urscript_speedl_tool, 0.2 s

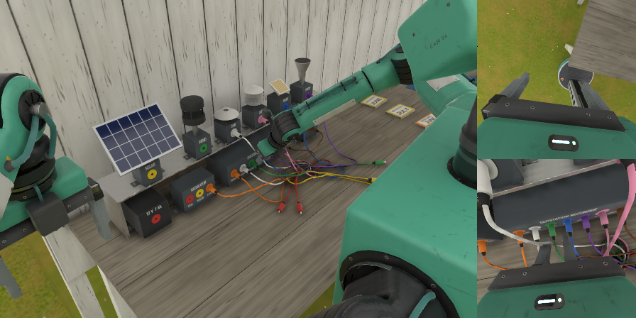R 51 724 1041, -34 84 42, 78 0 63, 24. L -244 361 317, -1 100 0, 69 0 73, 110. Base. Camera 814, -3 57 82, 100 5 0

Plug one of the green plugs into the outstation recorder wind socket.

speedl(in_tool([-0.013, 0.127, -0.219, -0.46, 0.00, 0.73]), a=5) # right
rq_move(199) # right
speedl(in_tool([-0.002, 0.001, -0.001, 0.00, 0.00, 0.00]), a=5) # left
rq_move(0) # left
set_base([0.000, 0.000, 0.00])
